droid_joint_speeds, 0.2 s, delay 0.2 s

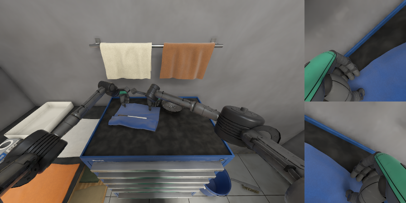R joints 72 11 -80 66 36 -69 73, 623 10 125, 3 8 -100, 98 -18 1, 26, tips 15 27 124, 21 67 125, 4 67 125, -13 68 122, -28 70 109. L joints 54 25 -39 65 43 -63 10, 658 184 127, -2 -8 -100, -98 20 0, 26, tips 15 -27 124, 21 -67 125, 4 -67 125, -12 -68 121, -28 -70 109. Torso joints 360. Base. Head 0 36. Camera 100 0 579, 79 0 -61, 0 -100 0

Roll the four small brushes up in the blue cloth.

[0.00, -0.01, 0.00, -0.02, 0.00, 0.01, 0.00, 0.73, 0.000, 0.000, 0.000, 0.000, 0.000, 0.000, 0.000, 0.000, 0.000, 0.000, 0.000, 0.000, 0.000, 0.000, 0.000, -0.01, -0.01, 0.00, -0.03, 0.00, 0.03, -0.01, 0.73, 0.000, 0.000, 0.000, 0.000, 0.000, 0.000, 0.000, 0.000, 0.000, 0.000, 0.000, 0.000, 0.000, 0.000, 0.000, 0.000, 0.000, 0.000, 0.00, 0.00, 0.00]
